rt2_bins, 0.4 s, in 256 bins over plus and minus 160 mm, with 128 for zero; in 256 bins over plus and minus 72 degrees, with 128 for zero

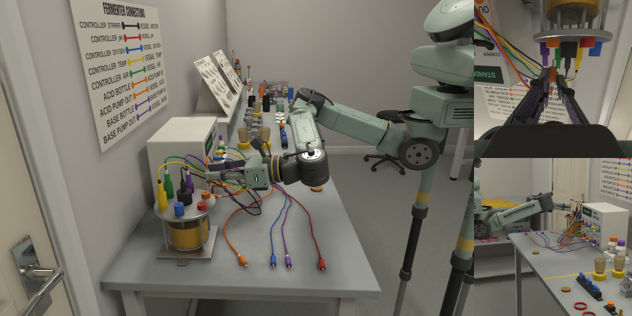R 823 251 196, 97 -18 -15, 18 98 -1, 13. Base. Camera 692 969 528, 9 -92 -37, -100 -8 -4

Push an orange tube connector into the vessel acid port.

0 135 127 127 128 128 128 255 128 128 128
